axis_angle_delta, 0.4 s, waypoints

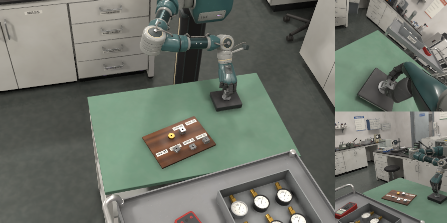R 468 -3 881, -1 0 -100, 100 0 -1, 20, tips 15 29 124, 24 64 125, 7 65 125, -10 43 56, -22 42 51. Base. Camera 1763 -693 2351, -63 20 -75, 25 97 5

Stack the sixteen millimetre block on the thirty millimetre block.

position: 0.1 -0.1 2.0; rotation: -0.08 -0.16 -0.98 0.3; gripper: 2.7; thumb: 0.0 -0.5 0.0; index: 0.0 0.5 0.0; middle: 0.0 0.5 0.0; ring: 0.0 0.0 0.0; little: 0.0 0.0 0.0
base: 0.0 -0.1 0.0
